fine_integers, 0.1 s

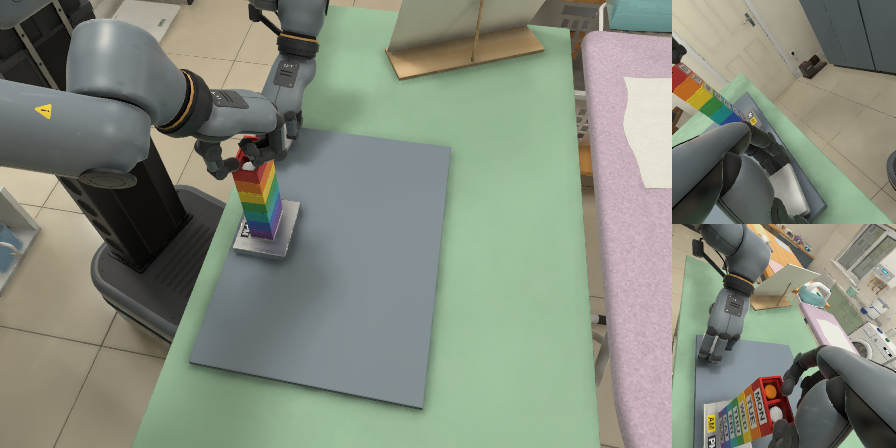R 483 -106 186, 3 -3 -100, 41 91 -2, 14, tips 18 25 108, 26 68 109, 6 44 75, -13 40 67. L 387 71 26, 0 0 -100, -20 98 0, 56, tips 17 -9 123, 27 -82 124, 6 -81 125, -13 -40 67. Base. Camera 800 -403 674, -30 46 -83, 86 52 -2
48282,-10610,18586,6548,30394,-363,1434,1750,2483,10752,2587,6777,10874,560,4358,7467,-1312,4031,6651,38749,7098,2603,-3193,31213,-69,5637,1673,-855,12341,2673,-8171,12450,560,-8115,12467,-1309,-4008,6654,0,0,0

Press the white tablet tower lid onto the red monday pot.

48292,-10601,18623,6548,30396,-365,1499,1676,2402,10794,2560,6787,10869,560,4361,7507,-1313,4030,6690,38771,7127,2553,-3197,31221,-49,4029,1674,-1725,12342,2673,-7815,12450,560,-7927,12405,-1309,-4008,6356,5,2,4
